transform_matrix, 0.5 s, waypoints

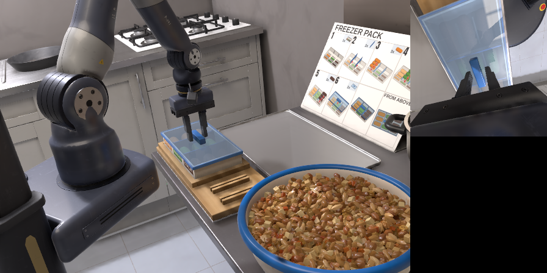R 384 -50 855, 0 0 -100, -84 55 0, 32. Base. Camera -454 -709 1347, 72 55 -43, 54 -83 -14
matrix: -0.546 -0.837 -0.001 0.384 -0.837 0.546 -0.001 -0.050 0.002 0.001 -1.000 0.855; gripper: 0.032
base: 0.000 0.000 0.000

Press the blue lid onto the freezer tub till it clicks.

matrix: -0.547 -0.837 -0.001 0.384 -0.837 0.547 -0.002 -0.050 0.003 0.000 -1.000 0.880; gripper: 0.034
